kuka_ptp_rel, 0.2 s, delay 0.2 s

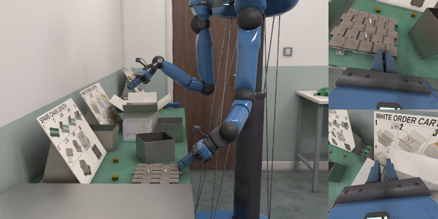R joints 22 -12 137 23 -74 156, 485 -286 266, 82 8 -57, 10 -99 0, 19. L joints 41 8 74 54 -69 96, 538 395 42, 71 -38 -59, -47 -88 1, 11. Torso joints 791. Base. Camera 1145 1506 512, -43 -88 -19, -90 44 -1

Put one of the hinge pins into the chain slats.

L: GRIP(24.8)
